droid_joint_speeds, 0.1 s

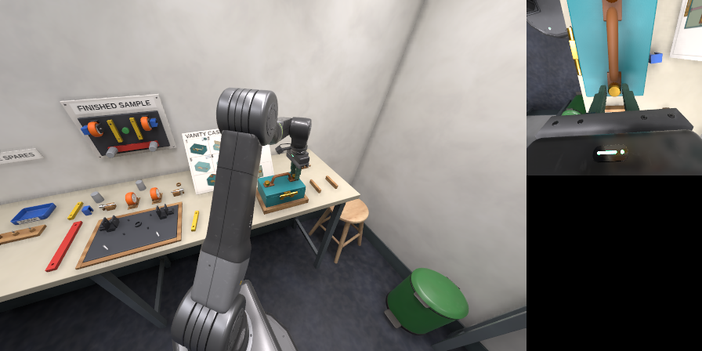R joints 49 42 64 0 74 48, 396 -482 123, 0 0 -100, 99 -12 0, 28. Torso joints 408. Base. Camera -93 -44 613, 69 -38 -61, -48 -87 0

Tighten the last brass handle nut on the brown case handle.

[0.00, 0.00, -0.01, 0.00, 0.00, -2.04, 0.75, 0.000, 0.000, 0.000, 0.00]
